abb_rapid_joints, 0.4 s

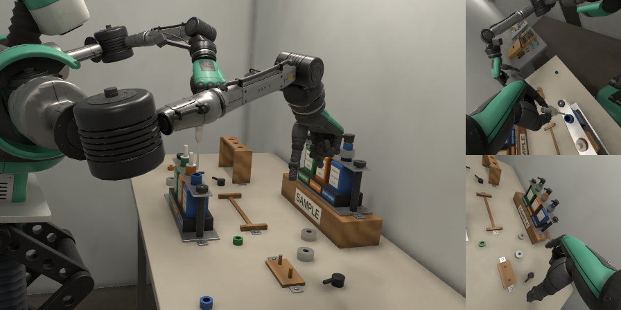R joints 112 84 -91 102 98 -66 -7, 508 -382 1038, 0 -1 -100, 91 42 -1, 71, tips 15 -12 123, 15 105 124, 6 43 75, -10 41 66, -21 39 59. L joints 114 23 -87 92 125 -67 -34, 417 -85 1084, 0 0 -100, 21 98 0, 2, tips 15 -33 124, 17 -56 126, 7 -43 69, -10 -42 60, -22 -40 55. Torso joints 231. Base. Camera -45 -1045 1293, 48 83 -27, 87 -49 6
T_ROB_R: MoveAbsJ [111.6,84.3,-90.5,101.9,98.1,-65.9,-7.4], vmax, fine, tool0;
T_ROB_R: g_MoveTo 71.5;
T_ROB_R: Set_thumb [15.0,-12.3,122.7];
T_ROB_R: Set_index [15.1,105.2,123.9];
T_ROB_R: Set_middle [5.9,43.2,74.5];
T_ROB_R: Set_ring [-9.8,40.6,65.8];
T_ROB_R: Set_little [-21.2,38.5,59.1];
T_ROB_L: MoveAbsJ [113.6,23.3,-87.3,92.3,125.0,-66.9,-34.3], vmax, fine, tool0;
T_ROB_L: g_MoveTo 2.0;
T_ROB_L: Set_thumb [15.4,-32.9,124.4];
T_ROB_L: Set_index [16.6,-56.3,125.6];
T_ROB_L: Set_middle [6.7,-43.4,68.7];
T_ROB_L: Set_ring [-10.0,-41.5,60.5];
T_ROB_L: Set_little [-21.8,-40.3,55.1];
Set_torso [231.1];
Set_base [0.0,0.0,0.0];

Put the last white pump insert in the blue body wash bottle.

T_ROB_R: MoveAbsJ [111.6,84.2,-90.5,101.9,98.1,-66.0,-7.4], vmax, fine, tool0;
T_ROB_R: g_MoveTo 71.7;
T_ROB_R: Set_thumb [15.0,-12.4,122.6];
T_ROB_R: Set_index [15.1,105.3,123.8];
T_ROB_R: Set_middle [5.8,43.1,74.4];
T_ROB_R: Set_ring [-9.8,40.6,65.3];
T_ROB_R: Set_little [-20.9,38.4,58.6];
T_ROB_L: MoveAbsJ [114.6,21.6,-89.4,93.0,121.7,-67.6,-32.5], vmax, fine, tool0;
T_ROB_L: g_MoveTo 0.0;
T_ROB_L: Set_thumb [15.9,-37.5,123.5];
T_ROB_L: Set_index [17.2,-51.8,124.1];
T_ROB_L: Set_middle [6.6,-43.4,69.1];
T_ROB_L: Set_ring [-10.1,-41.6,60.2];
T_ROB_L: Set_little [-21.5,-40.4,55.1];
